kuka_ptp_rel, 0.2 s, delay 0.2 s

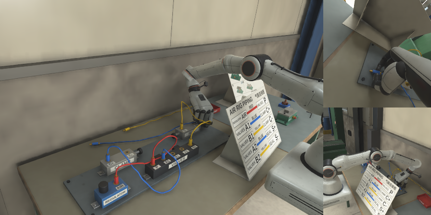R joints 9 72 43 -41 128 135, 657 -94 18, 1 7 -100, -98 21 1, 0, tips 24 50 154, 26 78 156, 8 58 91, -14 57 90, -30 56 81. Torso joints 578. Base. Camera 2 839 627, 66 -63 -42, -67 -74 5

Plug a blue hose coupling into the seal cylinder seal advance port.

PTP_REL {A1 1.62, A2 -3.33, A3 2.71, A4 2.99, A5 0.00, A6 -1.71}
GRIP(0.1)
